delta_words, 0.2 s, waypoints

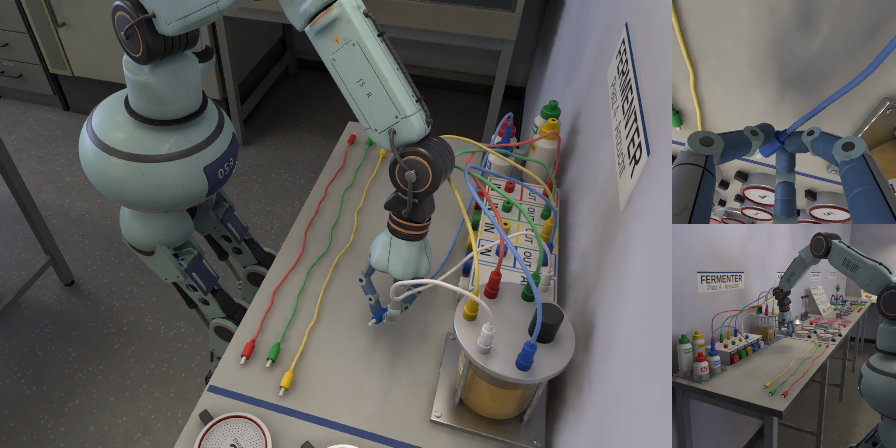R 74 684 516, -15 96 -25, 83 -1 -55, 7, tips 0 -17 145, 5 6 141, -6 6 143. Base. Camera 756, -1 69 72, 100 1 0

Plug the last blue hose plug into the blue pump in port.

R right 18 up 7 near 1 tipnear 6 cw 3 tipright 7 close 7t500519490i485488488m518488486
